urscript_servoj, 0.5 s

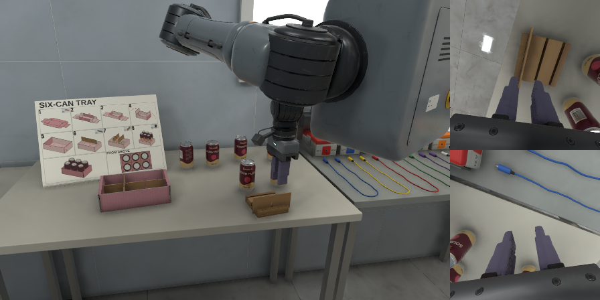R joints 120 71 -131 132 -74 -1 56, 339 -343 149, 0 0 -100, -100 -2 0, 32. L joints 100 1 -111 125 -68 -4 102, 254 -8 111, 0 1 -100, 94 -35 0, 23. Torso joints 578. Base. Camera -254 642 511, 70 -61 -36, -65 -76 2
servoj([2.0968, 1.2311, -2.2838, 2.2992, -1.2974, -0.0160, 0.9853]) # right
rq_move(168) # right
servoj([1.7375, 0.0173, -1.9324, 2.1899, -1.1885, -0.0649, 1.7738]) # left
rq_move(193) # left
set_torso([0.578])
set_base([0.000, 0.000, 0.0000])

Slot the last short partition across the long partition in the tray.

servoj([2.0982, 1.2328, -2.2834, 2.3000, -1.2984, -0.0154, 0.9847]) # right
servoj([1.7183, -0.0115, -1.9360, 2.1808, -1.1839, -0.0814, 1.7629]) # left
set_base([0.000, 0.000, -0.0001])
